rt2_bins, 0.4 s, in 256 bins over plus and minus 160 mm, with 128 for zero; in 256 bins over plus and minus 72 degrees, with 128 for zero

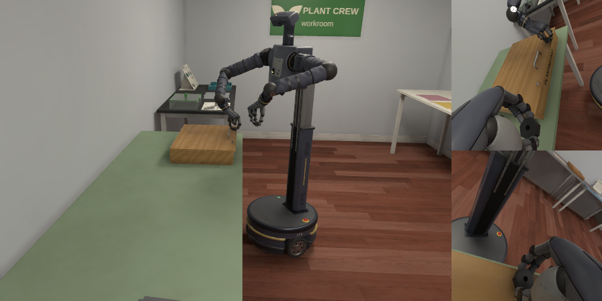R 369 -102 916, 0 0 -100, -75 66 0, 24, tips 14 25 124, 25 63 125, 5 65 125, -10 43 56, -22 42 51. L 439 383 1083, 0 0 -100, -27 96 0, 25, tips 14 -26 124, 24 -66 125, 5 -66 125, -10 -43 56, -22 -42 51. Base. Camera 1305 2095 1588, -35 -88 -33, -93 37 2

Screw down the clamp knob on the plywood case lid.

0 128 129 128 128 128 89 231 128 128 128 128 128 128 128 128 128 128 128 128 128 128 128 128 128 128 128 128 128 227 128 128 128 128 128 128 128 128 128 128 128 128 128 128 128 128 128 128
